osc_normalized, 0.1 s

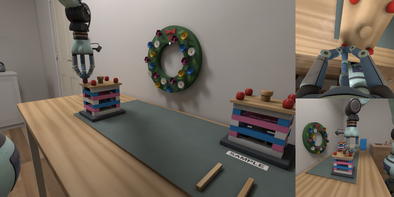R 352 200 195, 2 1 -100, -32 -95 -1, 0, tips 0 -7 146, 7 4 147, -8 5 147. Base. Camera 53 -525 283, 67 70 -25, 73 -69 1

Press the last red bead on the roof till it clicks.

[0.000, 0.001, 0.039, 0.000, 0.000, 0.000, 1.00, 0.000, 0.000, 0.000, 0.000, 0.000, 0.000, 0.000, 0.000, 0.000, 0.000, 0.000, 0.000]
